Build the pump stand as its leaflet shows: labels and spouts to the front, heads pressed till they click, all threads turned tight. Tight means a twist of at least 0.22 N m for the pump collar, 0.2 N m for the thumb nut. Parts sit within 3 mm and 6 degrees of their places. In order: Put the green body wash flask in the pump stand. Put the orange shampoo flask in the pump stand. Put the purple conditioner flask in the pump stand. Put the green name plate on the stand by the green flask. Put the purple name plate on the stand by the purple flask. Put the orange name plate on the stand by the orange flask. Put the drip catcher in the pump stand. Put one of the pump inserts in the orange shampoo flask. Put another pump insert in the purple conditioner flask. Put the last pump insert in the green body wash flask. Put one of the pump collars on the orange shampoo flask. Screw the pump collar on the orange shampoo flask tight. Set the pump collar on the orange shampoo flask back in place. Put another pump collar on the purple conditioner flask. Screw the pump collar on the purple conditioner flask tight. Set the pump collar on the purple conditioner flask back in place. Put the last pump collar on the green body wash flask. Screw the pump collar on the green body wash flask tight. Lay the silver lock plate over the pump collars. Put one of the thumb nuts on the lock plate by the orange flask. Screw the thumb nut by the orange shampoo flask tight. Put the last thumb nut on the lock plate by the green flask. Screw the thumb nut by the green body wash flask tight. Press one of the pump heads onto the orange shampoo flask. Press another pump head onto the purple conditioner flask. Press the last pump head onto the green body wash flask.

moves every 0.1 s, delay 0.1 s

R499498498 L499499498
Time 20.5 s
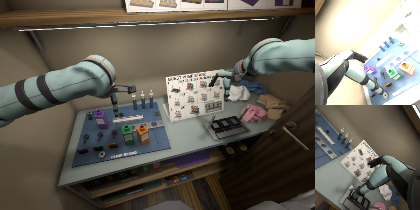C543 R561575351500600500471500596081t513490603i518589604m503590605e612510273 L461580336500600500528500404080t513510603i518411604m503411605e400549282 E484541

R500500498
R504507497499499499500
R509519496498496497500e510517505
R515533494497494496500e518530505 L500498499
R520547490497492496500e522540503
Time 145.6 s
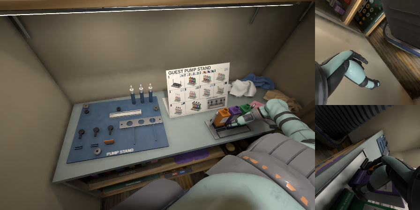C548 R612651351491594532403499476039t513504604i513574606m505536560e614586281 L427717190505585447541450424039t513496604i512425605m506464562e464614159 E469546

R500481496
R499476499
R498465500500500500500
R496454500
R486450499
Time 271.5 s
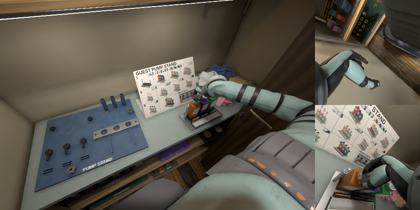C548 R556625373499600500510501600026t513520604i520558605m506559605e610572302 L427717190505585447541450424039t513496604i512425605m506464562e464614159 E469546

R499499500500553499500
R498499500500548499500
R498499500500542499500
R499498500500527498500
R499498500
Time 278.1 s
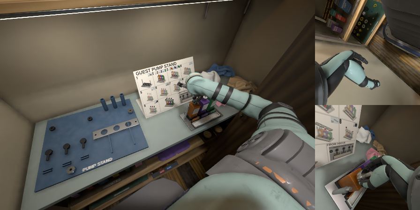C548 R556625373499600501578500562027t512519605i520559605m505559605e597581313 L428717190505585447541450424039t513496604i512425605m506464562e465614158 E469546

hold
hold
Rt502512497i499495499m500494498
R499499500499499500500t501504500i500499500m500498500
R499499500500496500500t500499500i500501500m500501500
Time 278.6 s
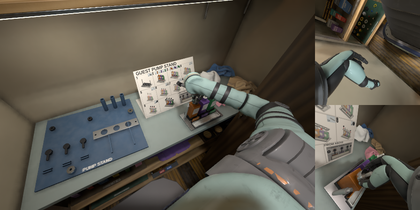C548 R555625373500600500578500562028t513519605i520560605m505559605e597581313 L427717190505585447541450424039t513496604i512425605m506464562e465614159 E469546

R499498499500491500500t500499500i500501500m500501500
R500498499500478500500t500498500i500502500m500502500
R500499499500465500500t500498500i500502500m500502500
R500499499500455500500t500494500i500506500m500506500
R500498499500449500500t500495500i500504500
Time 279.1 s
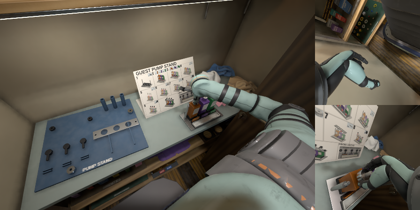C548 R556626373500600499539501592036t513515605i520563605m505563606e606576306 L427717190505585447541450424039t513496604i512425605m506464562e465614159 E469546

R499498500501447500500t500497500
R499498500501447501500
R499498500500449501500e510470494
R499498500500452501500
R500497502501455501500e499491504
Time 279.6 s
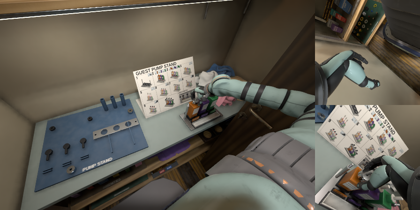C548 R555626372501600499446501584041t513512605i520566605m505566606e613560301 L427717190505585447541450424039t513496604i512425605m506464562e464614159 E469546

R500497503501455501500
R499498501500453501500
R498498500500450501500
R498498499500448500500
R497498500499447500500
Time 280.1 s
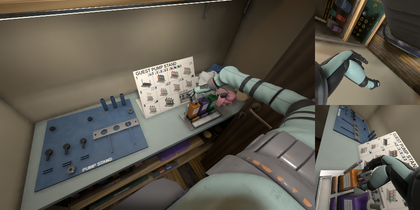C548 R556625373500600501400500510041t513512605i520566605m505566606e606571307 L427717190505585447541450424039t513496604i512425605m506464562e464614159 E469546

R497498500499446500500
R498498500500447499500
R499498500500450499500
R499498500500454499500
R499498499500465498500
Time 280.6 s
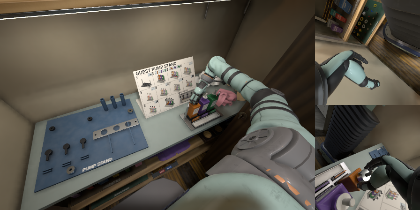C548 R555625373498600501435499424041t513512605i520566605m505566606e588574324 L427717190505585447541450424039t513496604i512425605m506464562e465614158 E469546

R500497499500483498500
hold
R500498499
hold
Rt500507499i500495500m500494499
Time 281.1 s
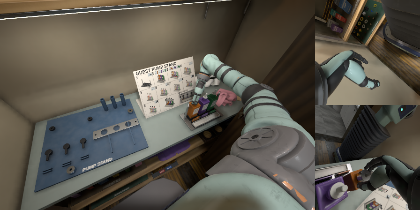C548 R556625373499600500447500415041t513512605i520566605m505566606e585573326 L427717190505585447541450424039t513496604i512425605m506464562e464614158 E469546

R499499499500501500500
Rt500506500m500495500
R499498499500501500500t500503500i500496500m500496500
R499498499500502500500t500498500i500496500m500498500
Ri500496500m500501500
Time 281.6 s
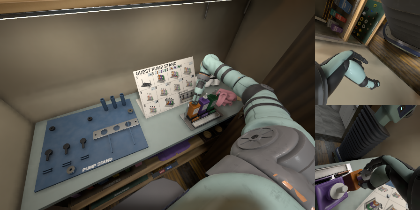C548 R555625373499600500445500416030t513517604i520559605m505560605e586573326 L427717190505585447541450424039t513496604i512425605m506464562e465614158 E469546

R500498500500503500500t500504500i500500499m500499500
R499498500500506500500t501512498i500498499m500496498
R499498499500515500500t501514497i499497499m500494498
R499498499500529500500t501511498i499495500
R500498499500540500500t501511497i499494499m500493498
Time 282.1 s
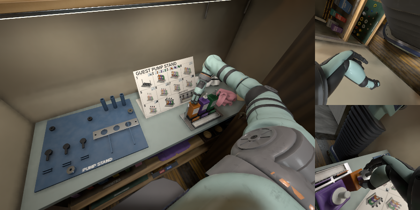C548 R556625373500600500426500433027t512520604i520559605m506560605e591574322 L427717190505585447541450424039t513496604i512425605m506464562e465614158 E469546

R500498498500547500500t502513497m499492498
R499499499500551500500t502515496i499493498
R499498499500552501500
R500498499501553501500
R500499500501553500500e526479472
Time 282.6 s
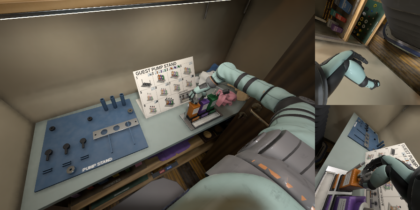C548 R556625373501600500402501521027t512520604i520558605m505560605e608569306 L427717190505585447541450424039t513496604i512425605m506464562e464614158 E469546

R499499500501551500500
R499499499501547501500
R498499498500544501500e506481494
R497500498500545501500e503511493
R499499500501549500500
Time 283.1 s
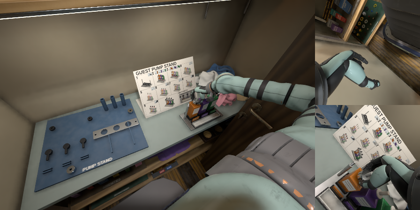C548 R555626373500600499455501589027t512520604i520558605m505560605e614560301 L427717190505585447541450424039t513496604i512425605m506464562e465614159 E469546

R500499501501551500500
R500499501501552500500
R499499500500553499500
R499499500500553499500
R498499501500548499500
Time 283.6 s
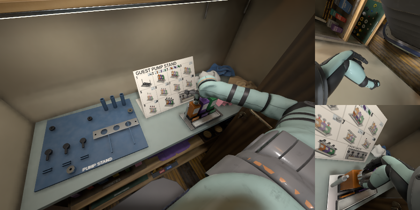C548 R556625373498600500549501587027t512520604i520558605m505560605e605575308 L427717190505585447541450424039t513496604i512425605m506464562e465613158 E469546

R498499500500541499500
R499498500500525498500
R499498500
R499498499499502499500
hold
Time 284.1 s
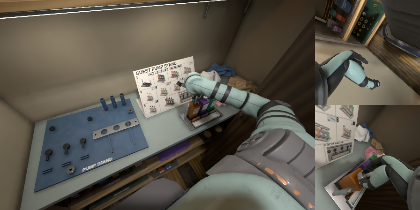C548 R556625373500600500579500561027t512520604i520558605m505560605e597580314 L427717190505585447541450424039t513496604i512425605m506464562e465613158 E469546

R499498499500500500500
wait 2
Rt502512497i499495499m500493498
R500498500500499500500t501504499i500498499m500497499
R500498500500496500500t500499500i500501500m500501500
R499498499500491500500t500499500i500501500
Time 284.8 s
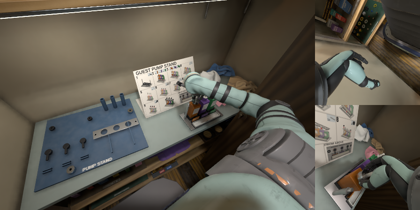C548 R556625373500600500578500563028t513519604i520559605m505560605e598580313 L427717190505585447541450424039t513496604i512425605m506464562e465613158 E469546

R499499499500477500500t500499500i500502500m500502500
R500499499500462500500t500498500i500502500m500503500
R500498499500451500500t500495500i500504500m500505500
R500498499500445500500i500504500
R499498499501442501500i500504500
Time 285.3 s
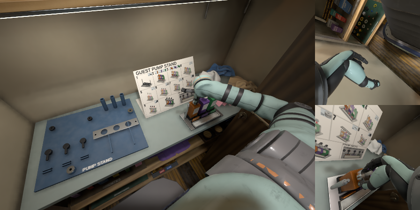C548 R556626373500600499526501597037t513515604i520563605m505565605e609571304 L427717190505585447541450424039t513496604i512425605m506464562e465613158 E469546

R499498499500443501500
R498498500500448501500
R499498502501454501500
R501498503501455501500m501500500e498502503
R500497502500451501500
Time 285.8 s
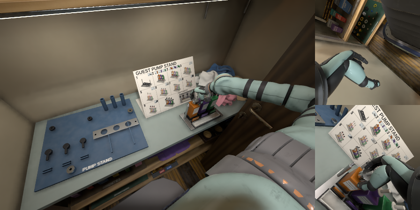C548 R556626373501600500434501575041t513513604i520566605m505566605e613559302 L427717190505585447541450424039t513496604i512425605m506464562e465613158 E469546

R498497500500447501500
R498498499500444501500
R498499500499443501500
R497498500499443500500
R497498500500445499500
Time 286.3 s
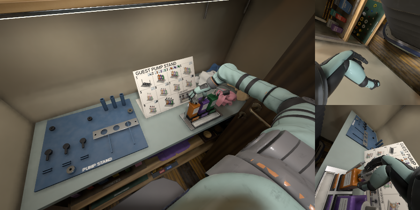C548 R556626373499600501401499484041t513513604i520566605m506566605e600573314 L427717190505585447541450424039t513496604i512425605m506464562e464613158 E469546

R498498500500450499500
R499498500500461499500
R499497499500480499500
hold
hold
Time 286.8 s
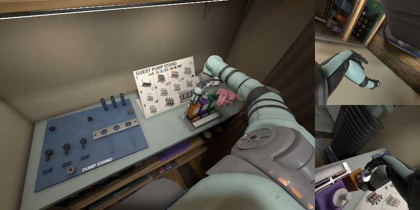C548 R556625373499600501433500426041t513513604i520566605m506566605e589573323 L428717190505585447541450424039t513496604i512425605m506464562e465613158 E469546

hold
hold
Rt500502500i500499500m500498500
Rt500505500i500496500m500495500
R500499499500501499500
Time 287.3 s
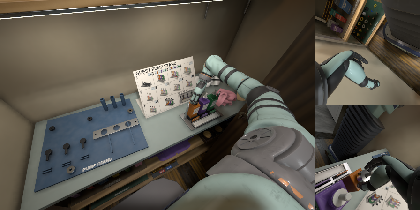C548 R555625373499600501433500426038t513514604i520565605m506564605e589573324 L427717190505585447541450424039t513496604i512425605m506464562e465613158 E469546

R500499499500502500500t500504500i500496500m500495500
R499498499500502500500t500504500i500496500m500495500
R499498500500502500500m500495500
R499498500500505500500t500498500i500497501m499500500
R499498499500510500500t500498500i500497500
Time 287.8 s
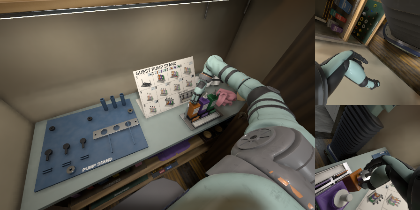C548 R555625373500600500429500430030t513517604i520559605m506560606e590574323 L427717190505585447541450424039t513496604i512425605m506464562e465613158 E469546

R500499499500523500500i500496500
R500499499500537500500i500495500
R500499499500547500500
R500498499500552500500i500495500
R499498499500554501500i500495500m501500500
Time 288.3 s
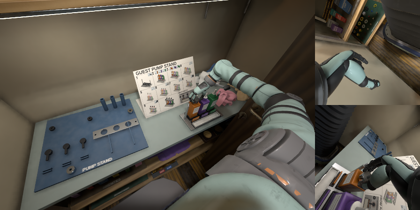C548 R556626373501600500400501493029t513515604i520553605m505560605e603572311 L427717190505585447541450424039t513496604i512425605m506464562e464613158 E469546

R499498499501554501500i500495500
R499498500501552500500i500494500
R499499500501549500500i500494500e513461489
R498499499501545501500i500494500e506472495
R496499498500542502500t500504500i500498499m500498499e504506492
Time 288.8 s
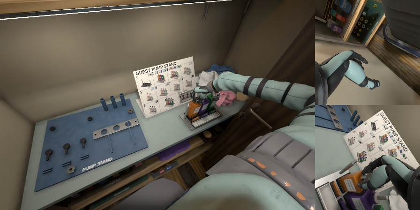C548 R556626373501600499437501577025t513516604i520545606m506560605e613556302 L427718190505585447541450424039t513496604i512425605m506464562e464614159 E469546

R497499499501541501500t501515497i498494497m499492498e502532490
R500498501501542500500t502525493i497491495m499488496
R500498502502539500500t502525491i497489495m499487495
R499498501501523499500t502516494i499493497m500492497
Rt502513495i499490496m500494498
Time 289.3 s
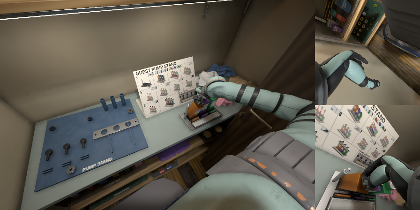C548 R556626373499600500498500600000t512535600i518540604m505548601e611569301 L427717190505585447541450424039t513496604i512425605m506464562e464614159 E469546

Rt502509497i499490496m500497500
R499499499501500500500t501501500i499493498m500500501
Rt502500500i500494498
Rt502503499i499493497
Rt502501500i499496498m500501501
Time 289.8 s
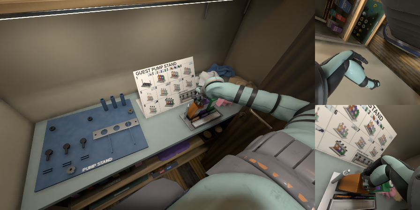C548 R555626373499600501498499600000t512533601i519538604m505547602e611569301 L427717190505585447541450424039t513496604i512425605m506464562e464614159 E469546

Rt502504500i499494498m500498501
Rt502505499
R499499499499500500500t502506498
Rt502508498i498494497m500496499
Ri497494497
Rt502510497i497493497m499495498
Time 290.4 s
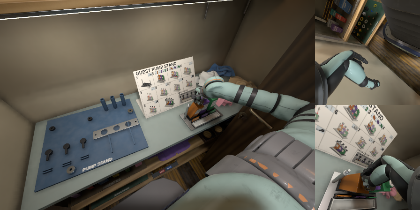C548 R555626373499600500498500600000t512534602i520537604m505546604e611569301 L427717190505585447541450424039t513496604i512425605m506464562e465614159 E469546

Rt502512495i496492496m499494497
R500499499t502507497i498495498m500499499
Rt502491502i501511503m501510502
Rt501475503i502527503m500520502
R500499500500499500500t501472503i501529502m500523502
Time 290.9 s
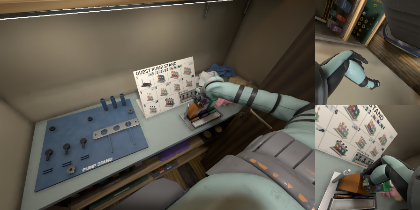C548 R556626373499600500498500600000t512534602i521541605m506551604e612569301 L427717190505585447541450424039t513496604i512425605m506464562e465614159 E469546

Rt500479501i499523499
R499498500i498513498
Rt500496500
R498498500500499500500
hold
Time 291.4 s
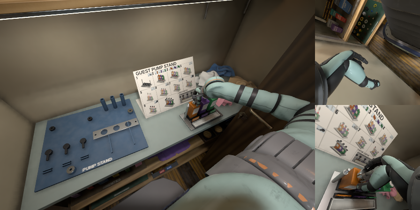C548 R556626373499600500497500600049t512508604i520570605m505570605e611569301 L427717190505585447541450424039t513496604i512425605m506464562e464614159 E469546

R499499500501499500500
hold
R499498499500499499500
hold
hold
